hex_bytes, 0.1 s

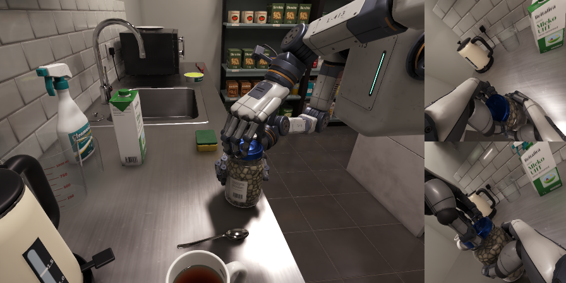R 77 317 429, -3 26 -97, -100 0 3, 74, tips 15 3 125, 21 91 125, 4 92 125, -13 92 121, -27 91 108. L 73 247 441, -1 100 0, 85 1 52, 63, tips 15 -7 125, 21 -84 125, 4 -86 125, -13 -81 121, -27 -82 109. Camera 1295, 1 48 88, 100 -1 0

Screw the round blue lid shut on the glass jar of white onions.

8008008008008008006218008008008008008008008008008008008008008008007FC80F8027FB8039B3816800800800800800800800800800800800800800800800
